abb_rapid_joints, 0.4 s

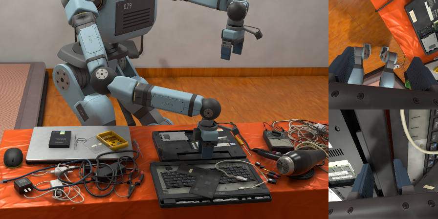R joints 50 28 -50 59 52 -87 -26, 730 -345 46, -1 0 -100, 71 -70 -1, 38. L joints 83 13 -79 82 82 -98 68, 628 -3 319, 0 0 -100, 0 -100 0, 94. Torso joints 293. Camera 1372 -1628 850, -50 76 -41, 82 56 6
T_ROB_R: MoveAbsJ [50.4,27.5,-49.8,58.6,51.5,-86.6,-25.7], vmax, fine, tool0;
T_ROB_R: g_MoveTo 37.5;
T_ROB_L: MoveAbsJ [82.7,12.6,-79.2,81.9,81.6,-98.0,68.1], vmax, fine, tool0;
T_ROB_L: g_MoveTo 94.0;
Set_torso [292.9];

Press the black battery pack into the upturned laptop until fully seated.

T_ROB_R: MoveAbsJ [50.5,27.4,-49.8,58.3,51.5,-86.6,-25.9], vmax, fine, tool0;
T_ROB_R: g_MoveTo 0.0;
